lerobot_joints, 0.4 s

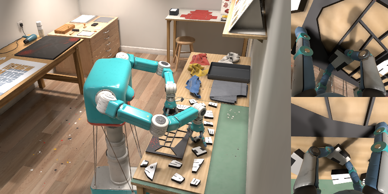R joints 70 33 -63 65 74 -88 12, 563 -183 35, -1 0 -100, 85 53 -1, 40, tips 0 -26 124, 90 0 113, 0 28 123, -92 0 112. L joints 72 26 -70 98 -106 91 63, 400 36 48, -1 -1 -100, 93 -37 0, 36, tips 0 24 123, 87 0 116, 0 -25 123, -88 0 115. Torso joints 421. Base. Camera 394 -1546 1212, -9 84 -54, 100 8 -4
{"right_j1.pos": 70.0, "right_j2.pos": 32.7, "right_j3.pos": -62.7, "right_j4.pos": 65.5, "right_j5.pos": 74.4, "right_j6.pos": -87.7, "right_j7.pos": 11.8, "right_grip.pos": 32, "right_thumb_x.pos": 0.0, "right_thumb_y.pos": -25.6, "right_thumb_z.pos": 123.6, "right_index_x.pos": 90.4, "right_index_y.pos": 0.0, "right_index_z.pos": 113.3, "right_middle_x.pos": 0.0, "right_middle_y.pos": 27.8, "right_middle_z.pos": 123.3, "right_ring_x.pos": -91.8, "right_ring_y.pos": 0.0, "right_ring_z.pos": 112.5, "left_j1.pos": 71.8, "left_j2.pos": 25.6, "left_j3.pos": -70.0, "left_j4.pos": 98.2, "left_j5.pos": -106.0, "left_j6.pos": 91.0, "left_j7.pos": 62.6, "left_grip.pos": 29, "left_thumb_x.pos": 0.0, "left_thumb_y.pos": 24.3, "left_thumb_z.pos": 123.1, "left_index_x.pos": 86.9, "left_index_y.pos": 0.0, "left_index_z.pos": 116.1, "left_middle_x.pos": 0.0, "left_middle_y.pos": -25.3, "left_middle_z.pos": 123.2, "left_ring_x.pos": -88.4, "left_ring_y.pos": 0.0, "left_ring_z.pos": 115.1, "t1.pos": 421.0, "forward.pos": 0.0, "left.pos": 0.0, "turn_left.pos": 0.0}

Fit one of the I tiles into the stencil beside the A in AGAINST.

{"right_j1.pos": 73.0, "right_j2.pos": 34.9, "right_j3.pos": -63.0, "right_j4.pos": 68.7, "right_j5.pos": 77.4, "right_j6.pos": -90.2, "right_j7.pos": 10.3, "right_grip.pos": 20, "right_thumb_x.pos": 0.0, "right_thumb_y.pos": -20.5, "right_thumb_z.pos": 121.9, "right_index_x.pos": 87.0, "right_index_y.pos": 0.0, "right_index_z.pos": 114.9, "right_middle_x.pos": 0.0, "right_middle_y.pos": 21.0, "right_middle_z.pos": 121.6, "right_ring_x.pos": -91.7, "right_ring_y.pos": 0.0, "right_ring_z.pos": 112.7, "left_j1.pos": 71.8, "left_j2.pos": 25.5, "left_j3.pos": -70.0, "left_j4.pos": 98.2, "left_j5.pos": -105.9, "left_j6.pos": 91.0, "left_j7.pos": 62.7, "left_grip.pos": 31, "left_thumb_x.pos": 0.0, "left_thumb_y.pos": 26.5, "left_thumb_z.pos": 123.3, "left_index_x.pos": 88.1, "left_index_y.pos": 0.0, "left_index_z.pos": 116.1, "left_middle_x.pos": 0.0, "left_middle_y.pos": -27.7, "left_middle_z.pos": 123.2, "left_ring_x.pos": -89.4, "left_ring_y.pos": 0.0, "left_ring_z.pos": 115.1, "t1.pos": 420.4, "forward.pos": -0.3, "left.pos": 0.0, "turn_left.pos": 0.0}
